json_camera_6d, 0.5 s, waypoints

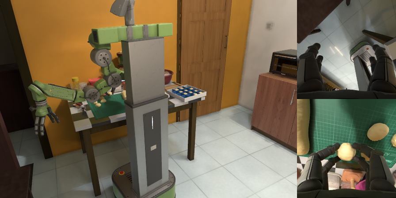R -379 -54 1991, 4 92 39, -80 26 -54, 29, tips 19 -23 146, 18 22 146, -18 22 146, -18 -22 146. L -618 172 1255, 4 92 38, 21 -38 90, 126, tips 18 74 147, 18 -74 147, -18 -74 147, -18 74 147. Base. Camera 754, -4 -92 -39
{"right": {"position": [-0.379, -0.054, 1.991], "rotation": [0.597, 0.291, -0.748, -0.801, 0.258, -0.540], "gripper": 0.029, "thumb": [0.019, -0.023, 0.146], "index": [0.018, 0.022, 0.146], "middle": [-0.018, 0.022, 0.146], "ring": [-0.018, -0.022, 0.146]}, "left": {"position": [-0.618, 0.172, 1.255], "rotation": [-0.976, -0.043, 0.212, 0.212, -0.383, 0.899], "gripper": 0.126, "thumb": [0.018, 0.074, 0.147], "index": [0.018, -0.074, 0.147], "middle": [-0.018, -0.074, 0.147], "ring": [-0.018, 0.074, 0.147]}, "base": [0.000, 0.000, 0.000]}

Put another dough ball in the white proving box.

{"right": {"position": [-0.263, -0.101, 1.981], "rotation": [0.587, 0.290, -0.755, -0.808, 0.259, -0.529], "gripper": 0.024, "thumb": [0.019, -0.021, 0.145], "index": [0.018, 0.019, 0.145], "middle": [-0.018, 0.019, 0.145], "ring": [-0.018, -0.019, 0.145]}, "left": {"position": [-0.617, 0.172, 1.255], "rotation": [-0.976, -0.045, 0.211, 0.212, -0.383, 0.899], "gripper": 0.126, "thumb": [0.018, 0.074, 0.147], "index": [0.018, -0.074, 0.147], "middle": [-0.018, -0.074, 0.147], "ring": [-0.018, 0.074, 0.147]}, "base": [0.000, 0.000, 0.000]}
